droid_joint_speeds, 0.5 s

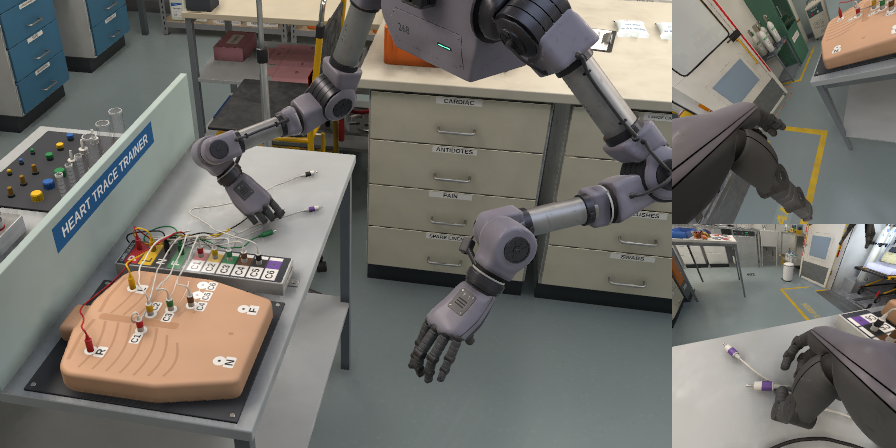R joints 3 16 80 46 -112 -83, 270 -320 22, -47 -14 -87, -10 99 -10, 12, tips 15 27 108, 23 65 110, 5 44 74, -11 40 66, -27 38 59. L joints -34 37 124 15 -50 26, 329 383 141, 0 0 -100, -100 0 0, 96, tips 15 12 123, 26 -105 124, 5 -106 125, -16 -106 122, -40 -102 103. Torso joints 616. Base. Camera 1007 1070 1044, -46 -69 -56, -83 56 -1

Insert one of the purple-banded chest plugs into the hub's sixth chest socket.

[-0.02, -0.01, -0.13, -0.05, 0.10, -0.13, 0.88, 0.000, 0.000, 0.000, 0.000, 0.000, 0.000, 0.000, 0.000, 0.000, 0.000, 0.000, 0.000, 0.000, 0.000, 0.000, 0.00, 0.00, 0.00, 0.00, 0.00, 0.00, 0.00, 0.000, 0.000, 0.000, 0.000, 0.000, 0.000, 0.000, 0.000, 0.000, 0.000, 0.000, 0.000, 0.000, 0.000, 0.000, 0.000, 0.000, 0.000, 0.000]
